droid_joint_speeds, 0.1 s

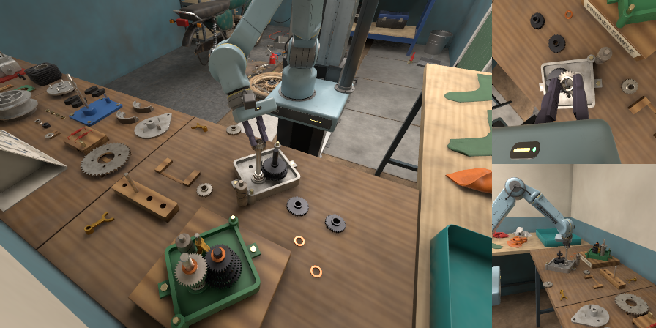R joints -17 32 -29 104 56 62 50, 621 73 169, 35 54 -76, 83 -55 0, 21. Torso joints 523. Base. Camera 1006 273 538, -60 -35 -72, -48 88 -3

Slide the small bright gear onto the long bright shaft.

[0.02, 0.06, 0.04, 0.05, 0.11, -0.05, -0.10, 1.00, 0.000, 0.000, 0.000, 0.00]
